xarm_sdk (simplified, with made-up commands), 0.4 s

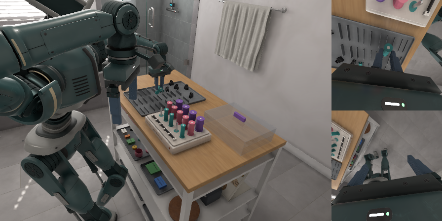R 349 -227 379, 0 0 -100, 0 -100 0, 110. L 319 376 146, 0 1 -100, -76 -65 -1, 20. Base. Camera 518 -667 662, -12 84 -53, 98 18 5
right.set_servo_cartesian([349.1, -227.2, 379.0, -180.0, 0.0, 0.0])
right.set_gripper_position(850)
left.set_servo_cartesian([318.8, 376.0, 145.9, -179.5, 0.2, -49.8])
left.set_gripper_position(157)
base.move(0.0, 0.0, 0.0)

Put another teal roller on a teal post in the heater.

right.set_servo_cartesian([349.1, -227.3, 379.2, -180.0, 0.0, 0.0])
left.set_servo_cartesian([328.4, 316.8, 164.1, -179.6, -18.3, -49.8])
left.set_gripper_position(2)
base.move(0.1, 0.0, 0.0)
